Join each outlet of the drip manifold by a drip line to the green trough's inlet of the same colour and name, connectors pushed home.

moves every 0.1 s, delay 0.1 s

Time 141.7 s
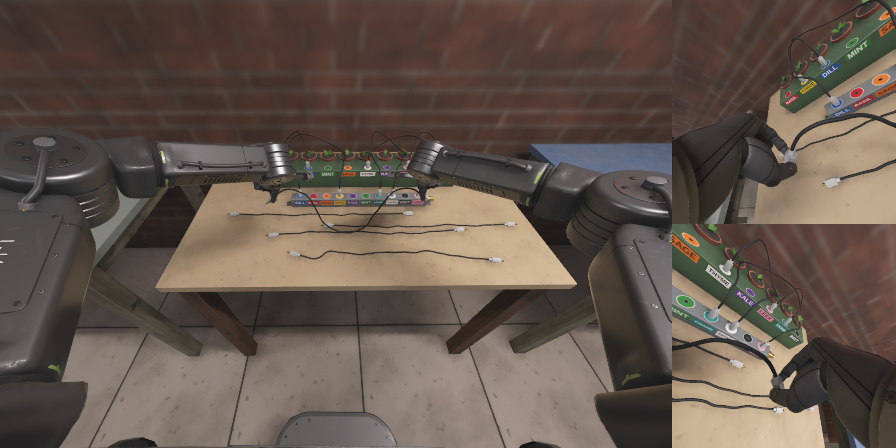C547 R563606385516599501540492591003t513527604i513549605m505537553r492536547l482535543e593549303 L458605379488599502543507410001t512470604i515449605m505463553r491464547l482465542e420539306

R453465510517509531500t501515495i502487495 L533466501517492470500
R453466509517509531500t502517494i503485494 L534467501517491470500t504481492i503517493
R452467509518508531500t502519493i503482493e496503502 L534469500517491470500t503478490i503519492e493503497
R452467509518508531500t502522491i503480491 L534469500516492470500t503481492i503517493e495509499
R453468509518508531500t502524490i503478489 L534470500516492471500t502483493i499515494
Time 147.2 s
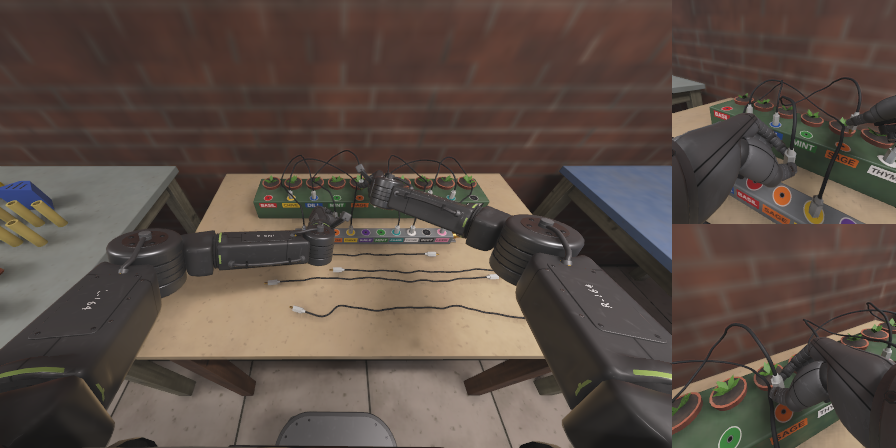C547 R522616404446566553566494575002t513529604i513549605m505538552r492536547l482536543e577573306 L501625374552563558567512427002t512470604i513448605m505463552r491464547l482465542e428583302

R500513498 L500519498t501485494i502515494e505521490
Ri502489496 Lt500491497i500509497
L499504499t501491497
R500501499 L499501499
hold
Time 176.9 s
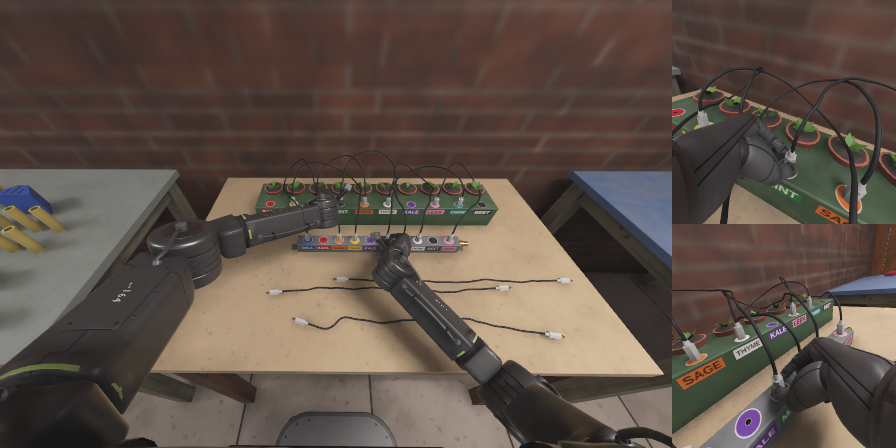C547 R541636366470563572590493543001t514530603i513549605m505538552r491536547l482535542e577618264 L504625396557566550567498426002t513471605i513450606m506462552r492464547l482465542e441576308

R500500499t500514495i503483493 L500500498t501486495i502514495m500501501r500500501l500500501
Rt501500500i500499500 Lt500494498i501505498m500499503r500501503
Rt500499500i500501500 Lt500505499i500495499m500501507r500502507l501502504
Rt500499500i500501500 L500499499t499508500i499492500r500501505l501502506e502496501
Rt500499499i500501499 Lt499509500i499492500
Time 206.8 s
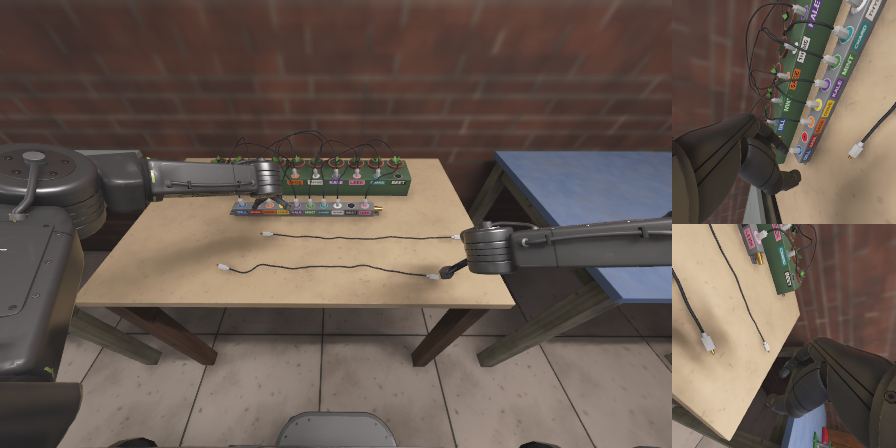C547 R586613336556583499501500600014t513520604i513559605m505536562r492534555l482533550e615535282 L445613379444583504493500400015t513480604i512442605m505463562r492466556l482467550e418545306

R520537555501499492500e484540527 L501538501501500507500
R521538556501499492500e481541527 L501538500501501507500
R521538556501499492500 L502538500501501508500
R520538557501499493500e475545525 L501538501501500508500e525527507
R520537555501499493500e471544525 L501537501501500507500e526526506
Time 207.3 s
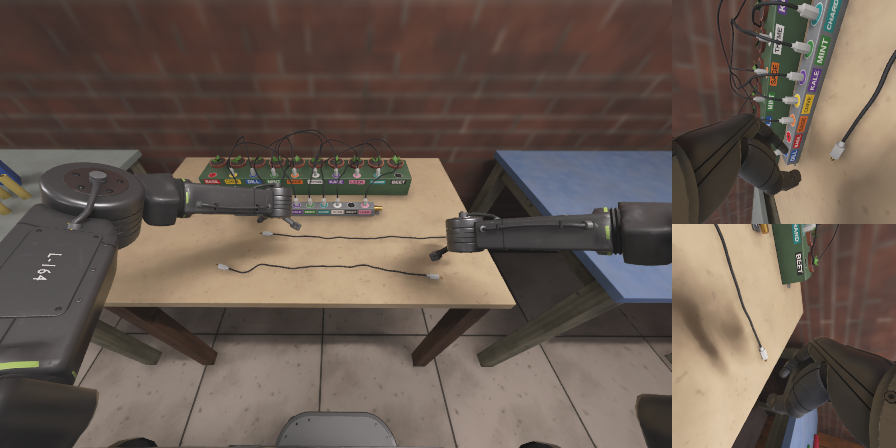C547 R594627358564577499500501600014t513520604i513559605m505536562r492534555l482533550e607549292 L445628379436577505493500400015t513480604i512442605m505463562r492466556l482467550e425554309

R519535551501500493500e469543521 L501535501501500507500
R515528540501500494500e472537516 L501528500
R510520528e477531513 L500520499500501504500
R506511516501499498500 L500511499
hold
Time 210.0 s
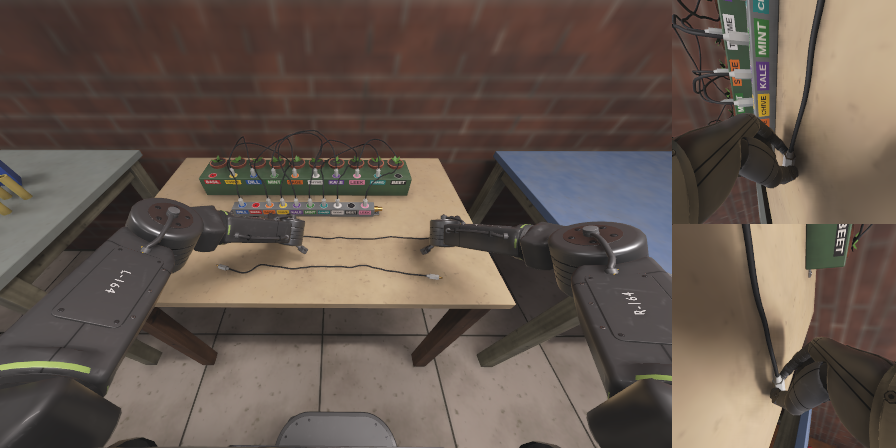C547 R600647377571571500500500600004t513528603i513552604m505536557r492534552l483533547e595568299 L445647380429571505493501400006t512473605i512445605m505463562r492466556l482467550e434567310

R500500499i501493498r500500498l500500498 Lt501494500i501506500
Rt501508498i501492498m500500498r500500498 L499500499t501494498i501506498
Rm500501498r500500498l500501498 Lt503484494i503515494m500500498r500500498l500500498
Rt501510497i501491497r500501498 Lt503478490i504522491m500500497
Rt501512497i502488496 Lt502486494i502514495r500500497l500500498
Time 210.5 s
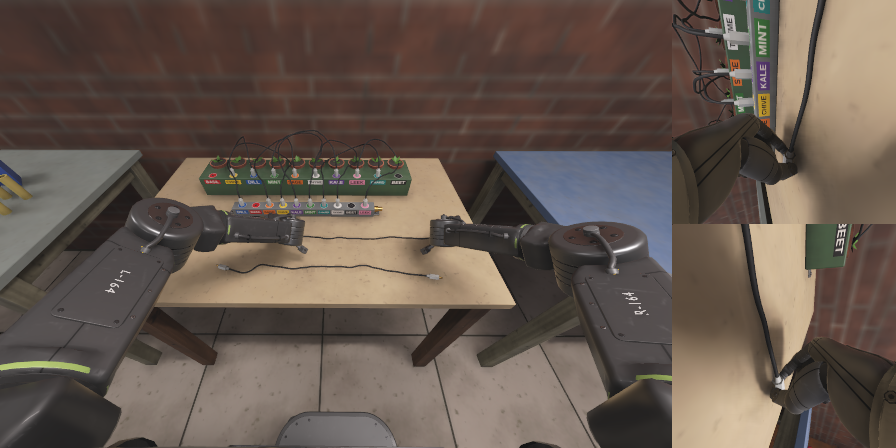C547 R600647377571570500500500600003t513528603i513551605m505537553r492534549l482534544e595568299 L445647380429571505493501400001t512469604i513448605m505463561r492466554l482467549e434567310

Rt501514495i502485494m500501499r500501499l500501499 Lt502485494i502515494m500500497l500500498
Rt502516494i503483493r500501499 Lt502483493i503518493r500500498
R500499499t503520492i504480491 L500499499t502483494i503516494m500500497r500500498l501500498
R499495499t503521492i504479491l500501500 L501495499t502481492i503518493r500500498
R498489500t503521491r499501499 L502489499t503479491i504521492m500500497r500500498l500500498
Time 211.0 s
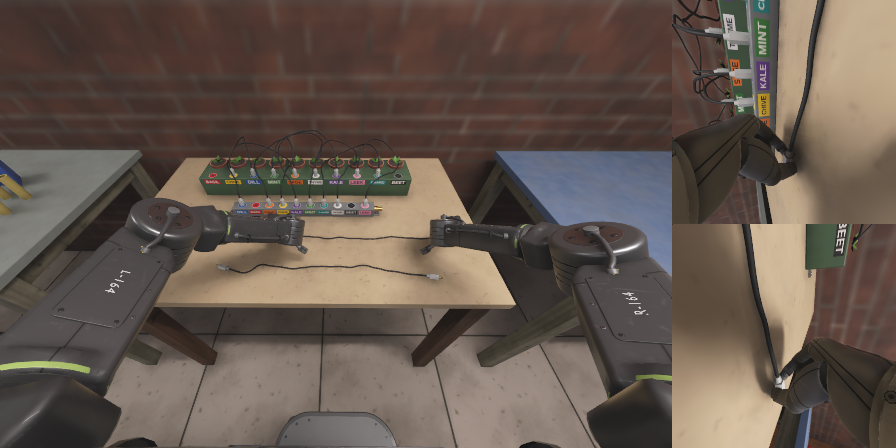C547 R600647377571570500500500600002t512529603i513550604m505538553r492535548l482535543e595568299 L445647380429571505493500400001t512470604i513448605m505463557r492466551l483467546e434567310

R494477500501501501500t502515494i503486495 L503477500500499498500t501486494i502514495r500500498
R489466501501502503500t501509497i501493498 L505466500501497496500t501490496i502510497m500500498r500500498l500500498e494478503
R481455503503506508500 L507456501502493491500m500500498r500499498l500499498e490473502
R473449505505509514500i500491497e503473503 L509450502504489486500m500499498l500499499e489471502
R464446508507513520500 L510447504505485480500e485473499
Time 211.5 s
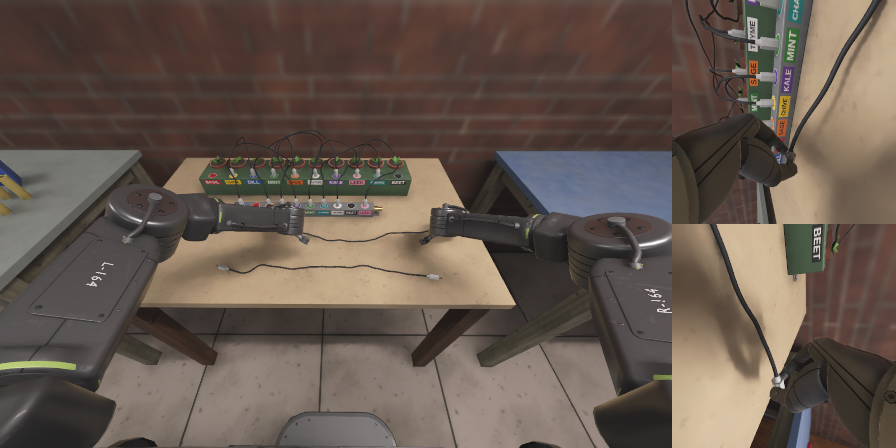C547 R596636378567574499503498600003t513528604i513551605m505538552r491536547l482535543e597563299 L447636380433575503497502400002t512470604i513448605m506463553r492466548l482466543e432561310

R458445510508516525500t500510497i502490497 L509447506506482476500r499499499l500499500e484474497
R454446511509518527500t500513496i502488496 L509447506507480473500t501486496i501512496e486474498
R453447511509519529500t500509497i502491497e494488504 L509448506508479472500t501489497i501510497e489471497
R451449512510519530500e490486507 L510449506509479471500r500499499e489473496
R450451513511517530500i501491497 L511451506509481470500e486477494
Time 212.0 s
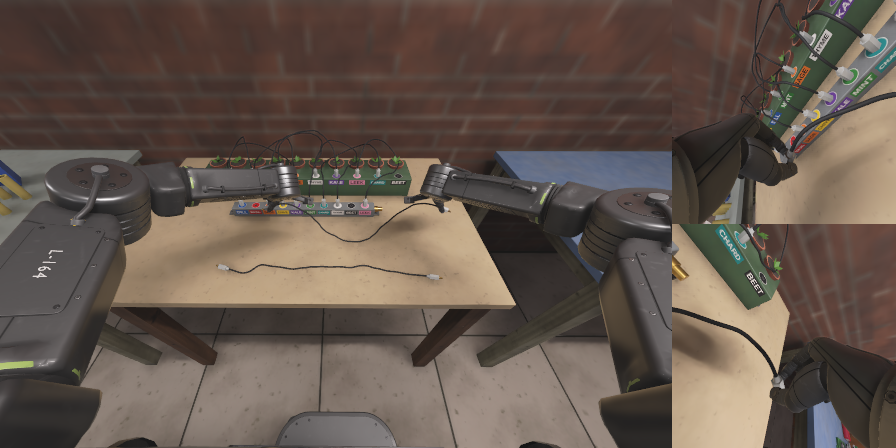C547 R579616382538593497528492596003t513528604i514551605m505538552r491536547l482535543e597554300 L452617382462592498524508403002t512470604i513448605m506462553r491465547l482465543e425550309

R447455515513515530500 L512455505511484469500
R444458516514512530500t500510497 L512458506513486469500
R441462517516510531500t501511497i502490497 L513461506515488469500
R440464518517509531500t501514496i502487496 L514463506516490468500
R439466519518509531500t501516494i503485494e483501510 L515465505517491468500
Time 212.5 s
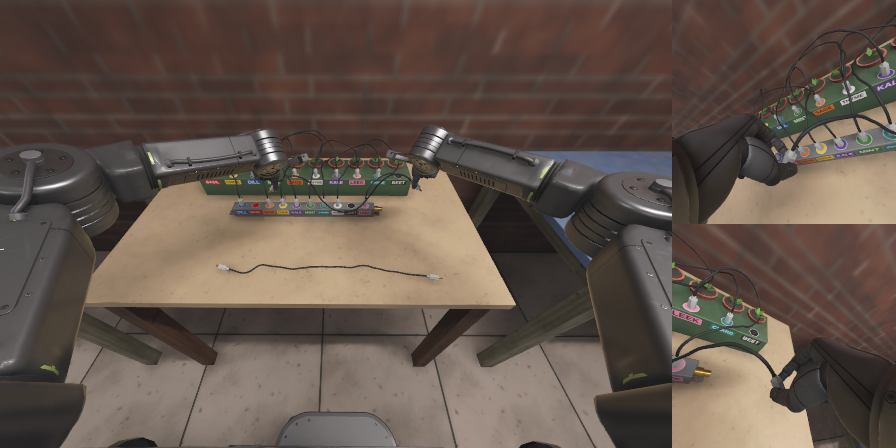C547 R556599389497599511548492587003t513528604i513551605m505538552r491536547l482535543e593550303 L459600386502599510547508412002t512470604i513448605m506462553r492464547l482465543e418543306

R439467519518509531500t501518493i503482493 L515466505518491468500t501486495i502512496
R438467519518509531500t502520491i504480491 L515466505518491468500t502484494i503515495
R439468518518508531500t502522490i503478490 L515467505518491469500t502481492i503517493
R443471517517508529500 L514470505516492471500t502479491i503519492
R449474515515507526500 L513474504515493474500t502477490i503522490
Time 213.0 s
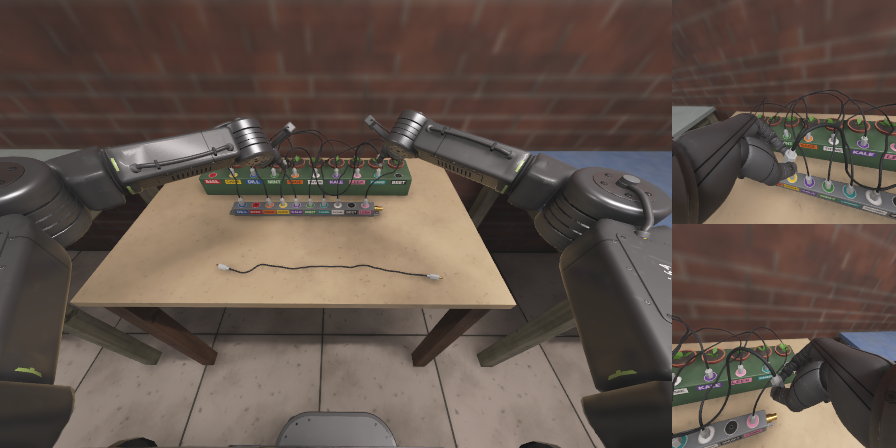C547 R531586398461585536562495579002t513530604i514550605m505538552r491536547l482535543e586551306 L466586389540584536561505421001t512470604i513449605m506462553r492464547l482465543e409545301

R461480511512506520500 L511479503512495479500t502480492i504519492
R472485507509504514500 L508485502508496485500t502482493i503517493
R484491503 Lt503485494i497514494
R493495501503501504500t503518493i502481492e494498502 L503495499502499496500t507492497i494509496
Rt502510496i500488495e497497501 Lt508491497
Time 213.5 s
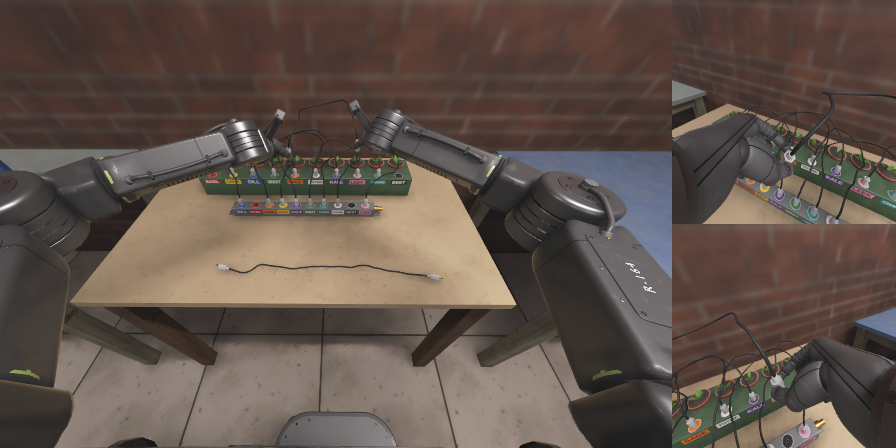C547 R516579402446568549567500574002t513530604i514550605m505538552r491536547l482535543e578554309 L470578391555567549566500425001t510469604i514449605m506462553r492464547l482465543e406549299

R500499499501500501500t502508498i501491497 Li500509497
Rt500508497 L500499499501500500500t502488496
Rt500510497
hold
Lt499489496
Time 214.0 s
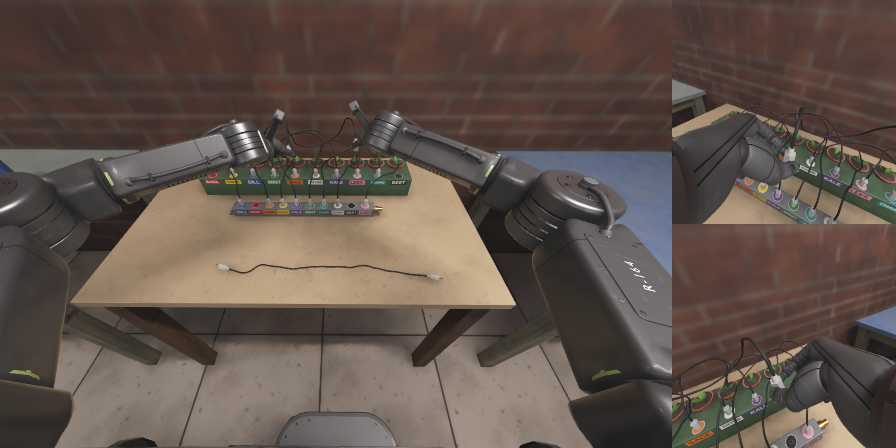C547 R516579402445567550567500574003t514528604i513550605m505538552r491536547l482535543e578554309 L470578391556567550566500425002t515470604i513449605m506462553r492464547l482465543e406549299

hold
hold
R502499499 L501499498
hold
L502499498
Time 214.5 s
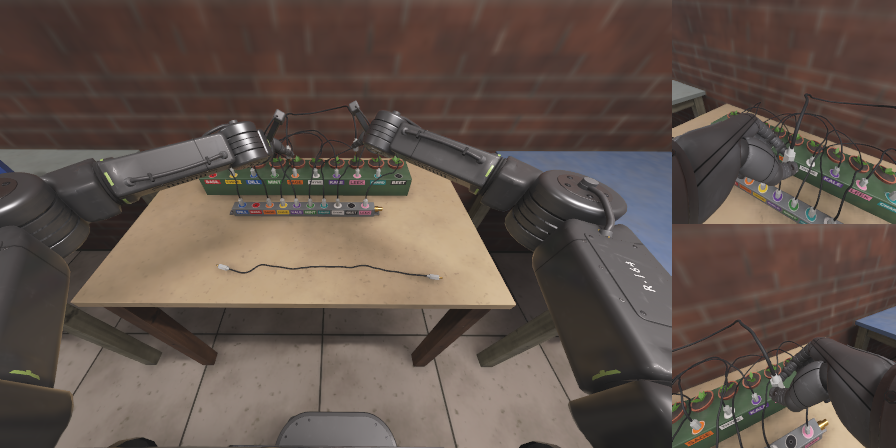C547 R516579403445567550567500574003t514528604i513550605m505538552r491536547l482535543e578554309 L470578391556567550566500425002t514470604i513448605m506462553r492464547l482465543e406549299

hold
R501499498
Rt499510497
hold
hold
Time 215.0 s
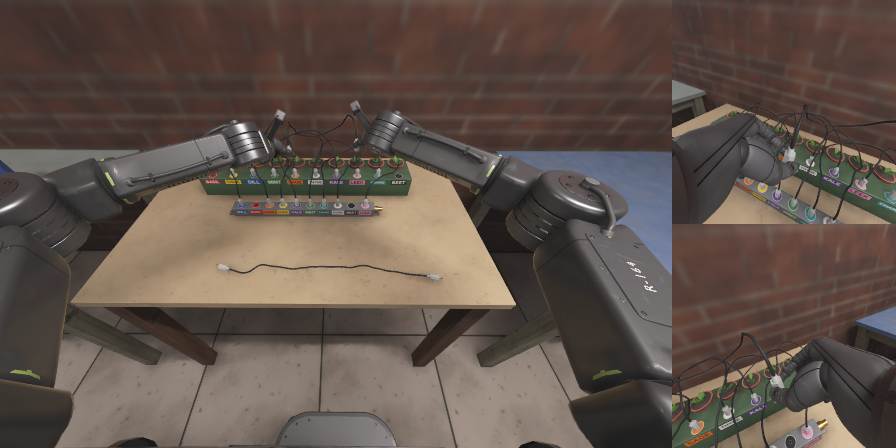C547 R517579402445567550567500574003t513528604i513550605m505538552r491536547l482535543e579554309 L470578391556567550566500425002t514470604i513448605m506462553r492464547l482465543e406549299

L500499499t499490497
B502497500
B506488500
B513476500
B520464501
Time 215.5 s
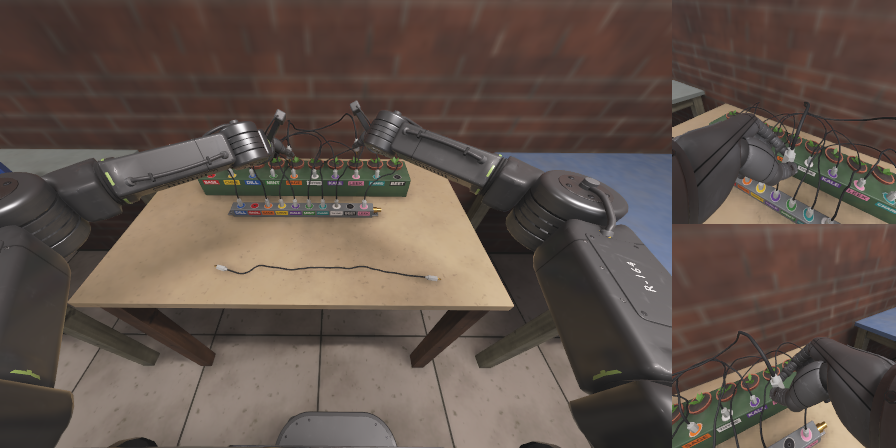C547 R517578403446567550567499574003t513528604i513550605m505538552r491536547l482535543e581554310 L471578391556566550566500425002t513470604i513448605m506462553r492464547l482465543e409549301

B525454501
B527448501
B528447500
B527449500
B525454501
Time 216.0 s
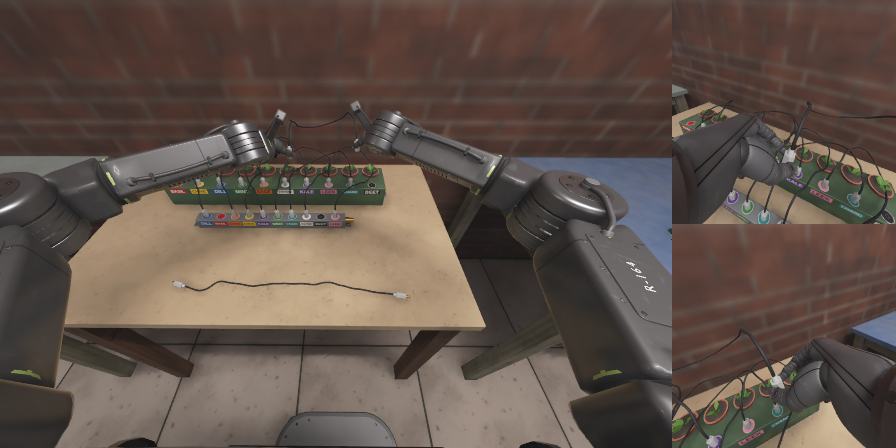C547 R516579402445567550567500574003t513528604i513550605m505538552r491536547l482535543e578554309 L470578391555567550567500425002t513470604i513448605m506462553r492464547l482465543e406549299

B520462501
B515473500
B508485500
hold
hold
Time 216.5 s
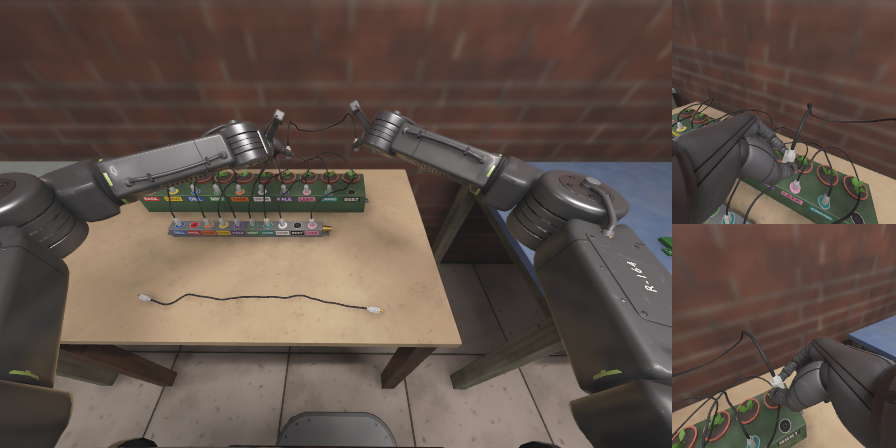C547 R516579402445567550567500574003t513528604i513550605m505538552r491536547l482535543e577554308 L470579390555567549567500425002t513470604i513448605m506462553r492464547l482465543e404549298

hold
hold
hold
hold
hold
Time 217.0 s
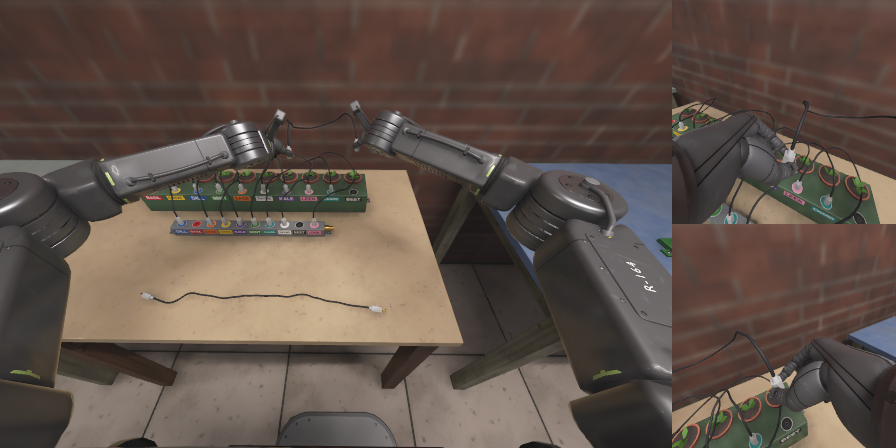C547 R517579402445567550567500574003t513528604i513550605m505538552r491536547l482535543e578554309 L470579391556567549566500425002t513470604i513448605m506462553r492464547l482465543e406549299

hold
hold
hold
hold
hold
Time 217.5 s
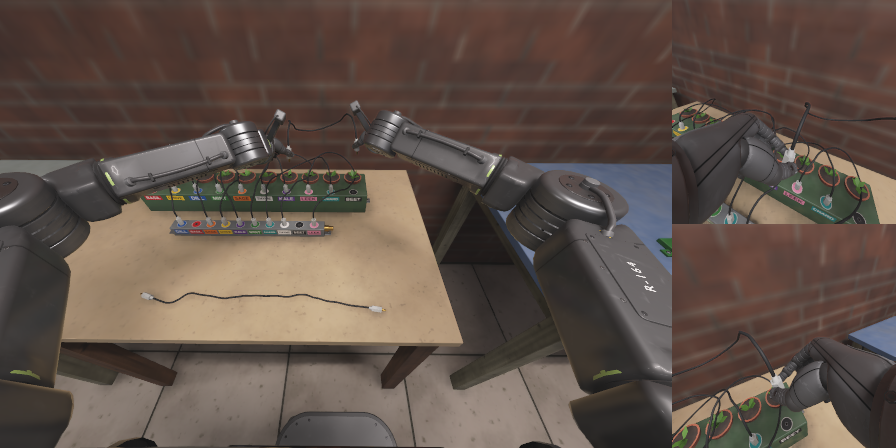C547 R517579402445567550567500574003t513528604i513550605m505538552r491536547l482535543e579554309 L470578391556567550566500425002t513470604i513448605m506462553r492464547l482465543e406549299

hold
hold
Lt499489496i502510497
hold
hold
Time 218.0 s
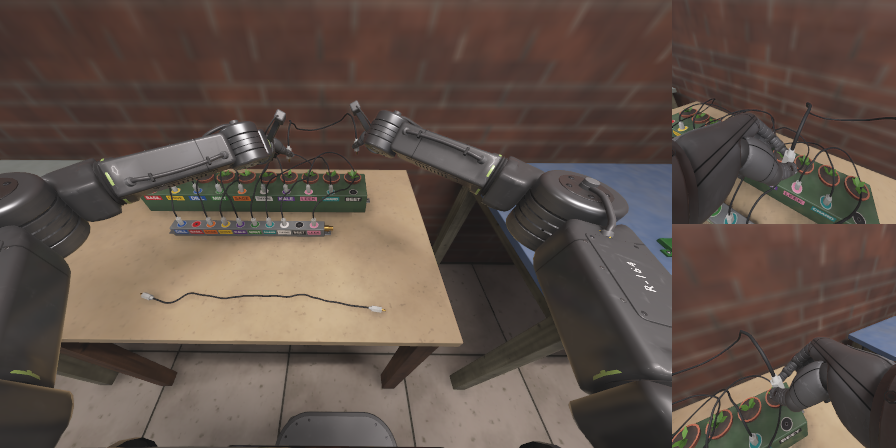C547 R517579402445567550567500574003t513528604i513550605m505538552r491536547l482535543e579554309 L470578391556567550566500425002t512470604i513448605m506462553r492464547l482465543e406549299

hold
hold
Lt502490497
hold
R501502499t499510497 L500502498500499500500
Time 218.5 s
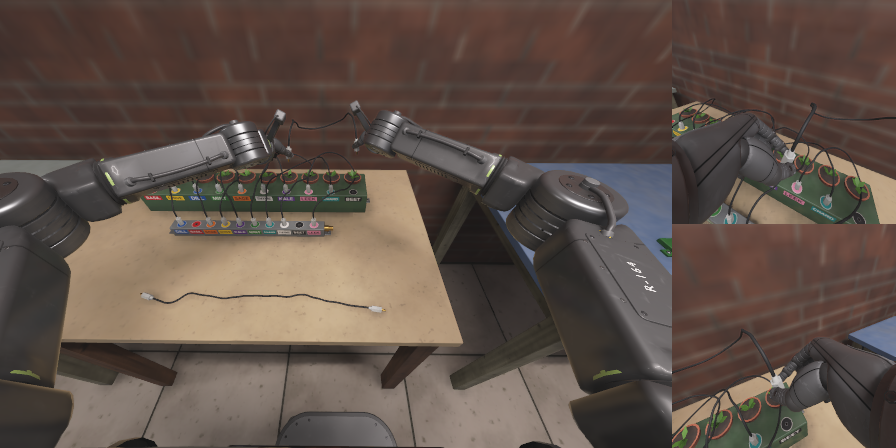C547 R517579402445567550567500574003t513528604i513550605m505538552r491536547l482535543e579554309 L470578391556567550566500425001t511469604i514448605m506462553r492464547l482465543e406549299

R501509501502500501500 L501511496501497499500
R501520505503500502500 L502525492502493498500
R502535510505500504500 L503543488503488497500
R502547513507500505500 L503557484503484496500e509534503
R503554515509500505500t500511496i502490496 L504566482504481495500e514539504
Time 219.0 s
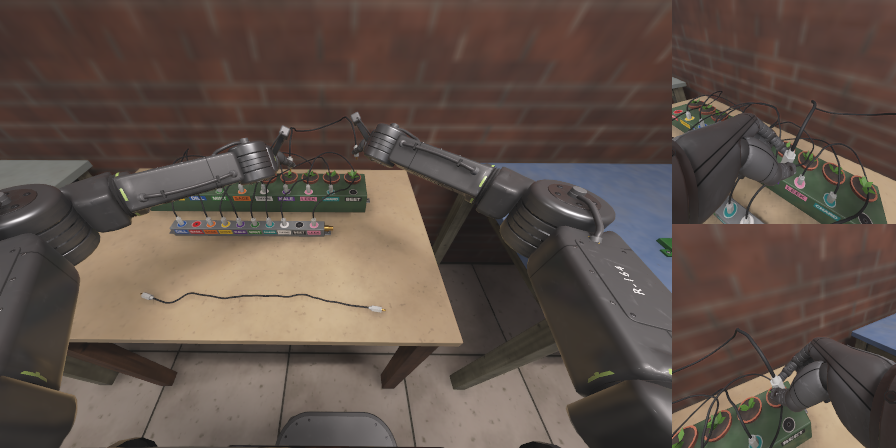C547 R517588406443563553567499574003t512528604i513550605m505538552r491536547l482535543e577560309 L471590389551564557574500433002t511469604i514448605m506462553r492464547l482465543e407556300

R502556514509500505500t500513495i502487495 L504569481504480495500e519542504
R502555512508500505500t501516494i503485494 L504569482504481495500t503490497e522548502
R502552508506500504500t502518493i503483493 L504567484504483496500e523556496
R501547504t502520492i503481492 L503562487503488497500e521557491
R501540501t503522490i503479490 L502555491502492498500e518553487
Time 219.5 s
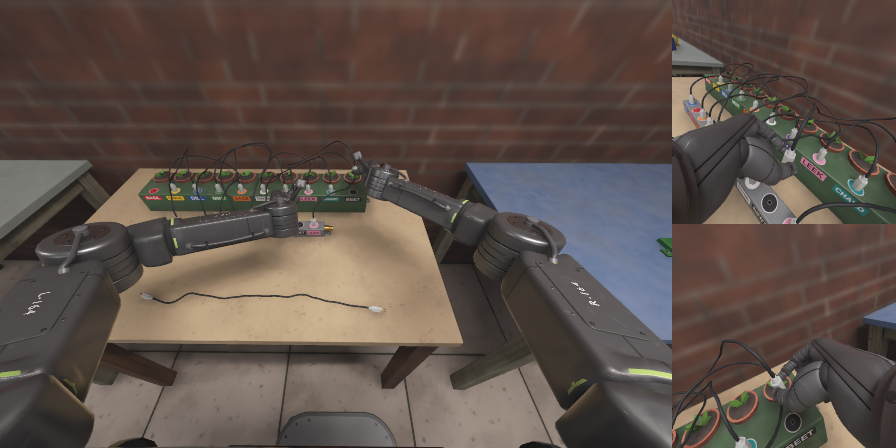C547 R517607411439555558567496574002t512529604i515550605m505538552r491536547l482535543e573572308 L472614383541559570587498451002t512470604i514448605m506462553r492464547l482465543e413570300

R500533499t502517493i502484493 L500545494e515544486
R500525498t501510497i501491497 L500535497e512534487
R500518498t501509497i501492497 L500524498e509525490
R501511499t502509497 L500515498e507517493
L500508499
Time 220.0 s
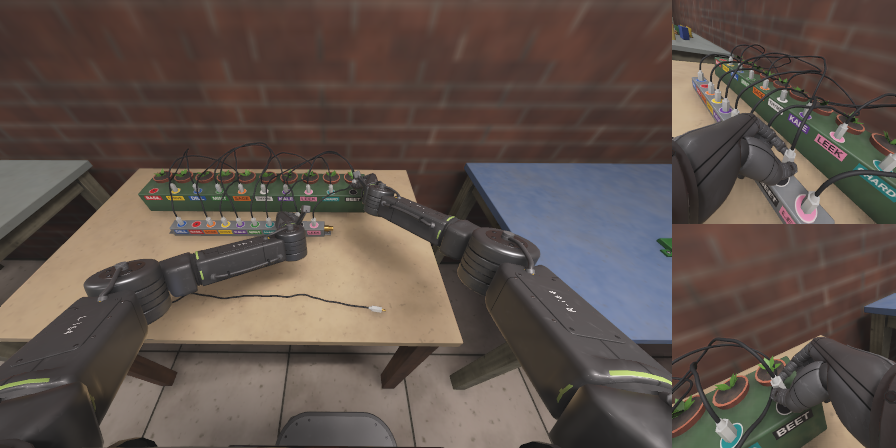C547 R517619411439554558567496574002t512529604i513550605m505538552r491536547l482535543e567579306 L472630382538557573590497456002t513470604i514448605m506462553r492464547l482465543e419589295

hold
hold
R500499498
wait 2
R499499498 L499500499
R498500498 L497501500e501505497
R498501498 Le502507496
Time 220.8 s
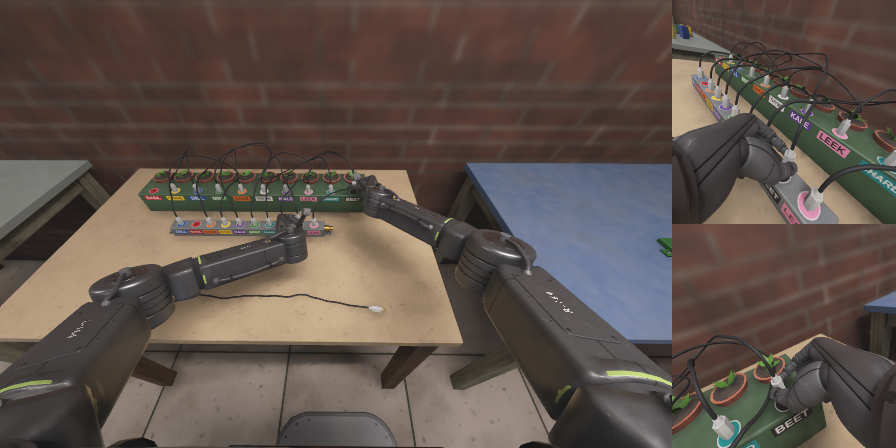C547 R517620411439554559567496574002t512529604i513551605m505538552r491536547l482535543e567580306 L472632382538557573590497456002t513470604i514448605m506462553r492464547l482465543e419590294

L498501500
R500502499 L500502499e504509496
R500503499 L500504499e504510495
R501504499 L501505498e505511495
R501504498 L502504498e505510495
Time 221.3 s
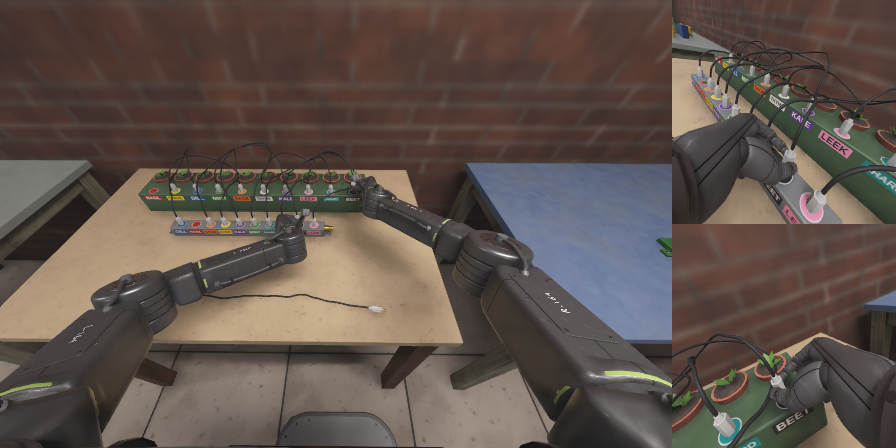C547 R517621411439554558567496574002t512529604i513551605m505538552r491536547l482535543e566580306 L471633382538557573590497456002t513470604i514448605m506462553r492464547l482465543e420593293

hold
hold
Lt501487495i501512495
Rt501510497i502490497 Lt502485494i502515494
Rt500513496i502487496 Lt502482493i503517494
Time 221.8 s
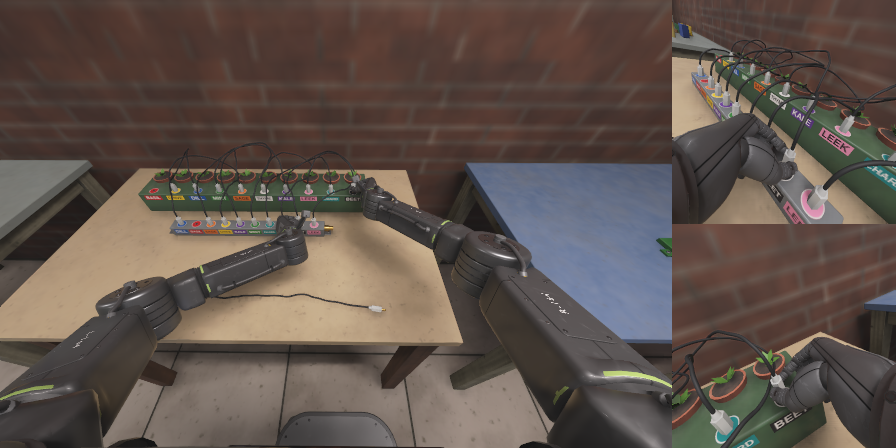C547 R517622411439554559567496574002t513529604i513550604m505538552r491536547l482535543e565581306 L471633382538557573590497456001t513469604i514448605m506462553r492464547l482465543e421595292

Rt501515494i503485494 Lt502481492i503519493
Rt501518493i503483493 Lt502479490i503522490
Rt501522491i503479490 Lt501483493i501517493
R501501499t501520492i502481491 L501501499t503478490i504522490
R501502499t500512496i500488496 L502502498t503474487i505526487e504505497
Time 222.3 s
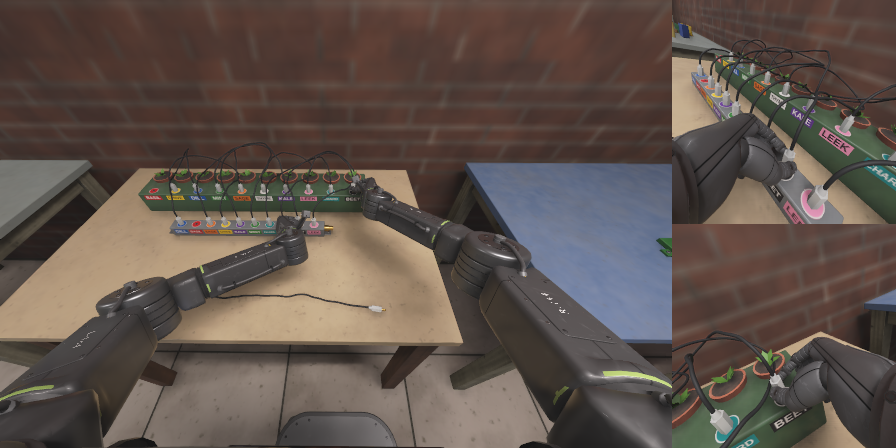C547 R517622411439554559567496574002t513529604i515550605m505538552r491536547l482535543e565581306 L471634382538557573590497456001t513469604i513449605m506462553r492464547l482465543e421595291

R501504499t501513495i500487495 L502505498t504471485i506528485e506508495
R500506498t501517493i501484493 L502507498e507510494
R500508498t501520491i503480491 L502509499e507510495
R500509498t501522490i504478489 L501510499e507511494
R500511499t502525488i505475487 L501511499e507511494
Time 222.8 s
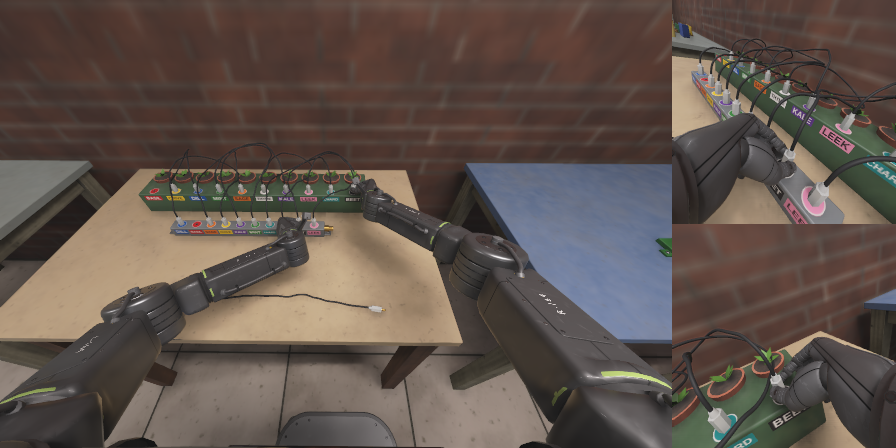C547 R517624411439553559567496574001t514530604i513550605m505538552r491536547l482535543e564582306 L472635382538557573590497456000t512468604i513449605m506462553r492464547l482465543e423599290

R500512499t502527486i505473485 L501512499e507511494
R500511500 Le507510494
hold
R499504499 L502506499e506508495
R500501499 L501503499e504508495
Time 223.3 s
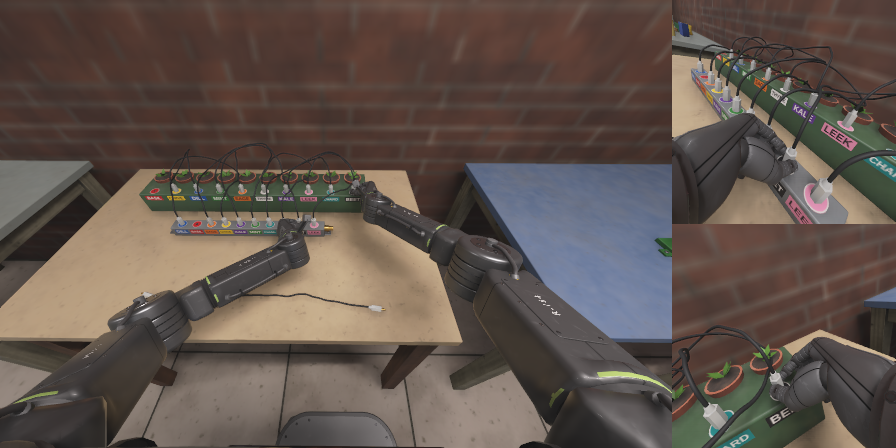C547 R517625412439553559567495574001t516531603i514550605m505538552r491536547l482535543e563583307 L472637383538556573590498456000t515468604i513449605m506462553r492464547l482465543e424601289

R500498499 L501500499e503506496
R500496499t500525487 L501497499t501473485
R500495499 L501497499
R500496499
Rt501525488i505473486 L501498498
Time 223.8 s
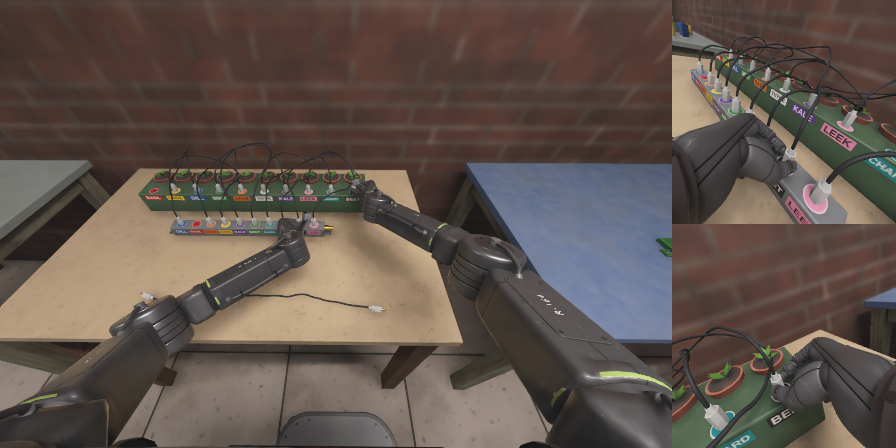C547 R517624411439554559567496574001t514530603i514550604m505538552r491536547l482535543e564582305 L472636382538557573590497456000t513468604i513449605m506462553r492464547l482465543e424603286

Rt500517493i503481491l500500499
Rt499510497i502487496
Rt500513495i502485494
Rt501517493i502481492
Rt500512496i501488495 Lt502476489i505525488
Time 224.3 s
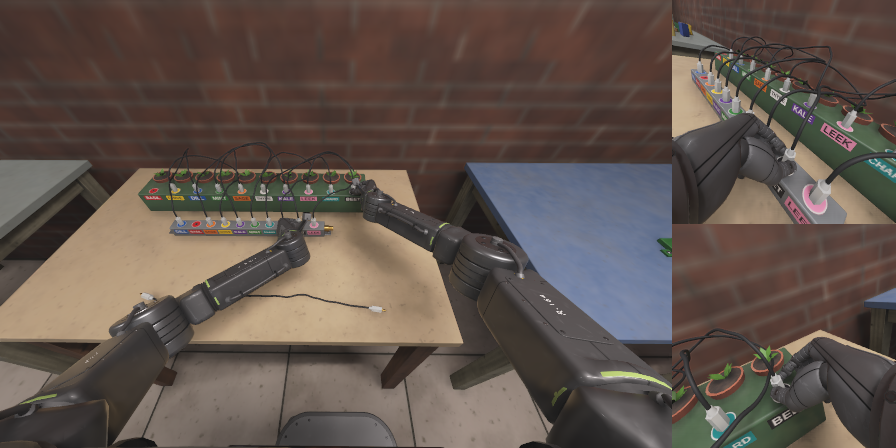C547 R517624411439554558567496574002t513529604i514550605m505538552r491536547l481535542e565582305 L472636382538557573590497456000t513468604i513448605m506462553r492464547l482465543e424603286

R501499498t500505499i501495499 Lt501490496i502511496
R501501498t500499500i501500500 L501499498t500501500i500499500
Rt501499500i501501500 Lt500501500
R500500498t501498500i501502500 Lt500502500i500499500
Rt500498500i500502500 Lt500502500i500499500
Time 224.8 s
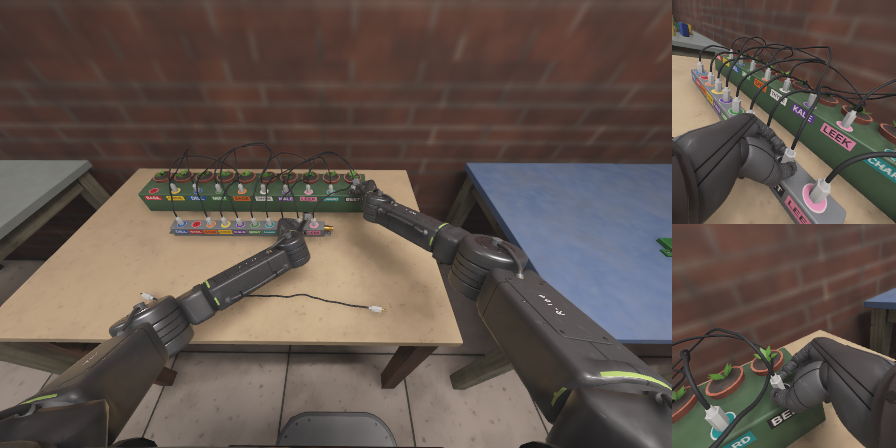C547 R517624411439554559567496574005t513527604i514552605m505538552r491536547l481535542e564582305 L472636382538557573590497456003t513470604i513445605m506462553r492464547l482465543e424603286

Rt500495500i500504500 Lt500505500i500497500r500500501
Rt500494500i500505500m500499504r500500501l500500502 Lt500508501i500495500m500501504l500500502
Ri499503500m500500505r500498505l501498505 Lm500500505r500502505l500502504
Ri499502500m500500505r500499504l501498504 Lt500505500i500499500m500500505r500501503l500501503
Rm500500505r500499505l501498504 Li500501500m500500505r500501505l501501504
